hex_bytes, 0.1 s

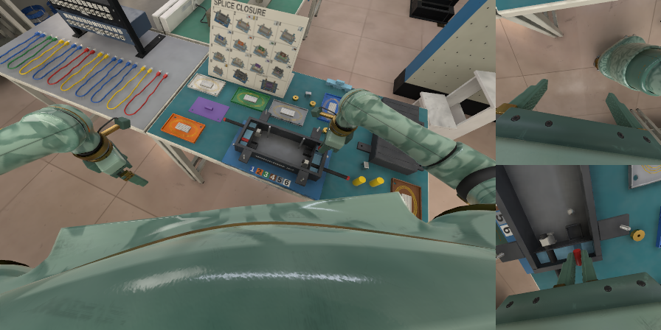R 275 529 302, -1 100 1, 40 0 91, 12. L -354 468 191, 1 100 0, 72 0 -69, 110. Base. Camera 614, 0 92 40, 100 0 0

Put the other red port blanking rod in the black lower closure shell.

80E7FE813800800800FF0800800800800800800000800800800
